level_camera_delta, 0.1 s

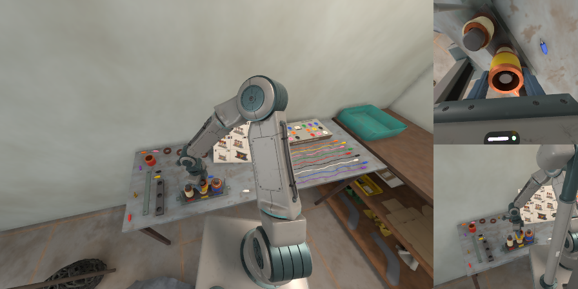R -74 685 339, 16 99 -4, 29 0 96, 57. Base. Head 6 49. Camera 810, 0 75 66, 100 0 0

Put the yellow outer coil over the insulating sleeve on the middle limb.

R501524499500500500490 E501500
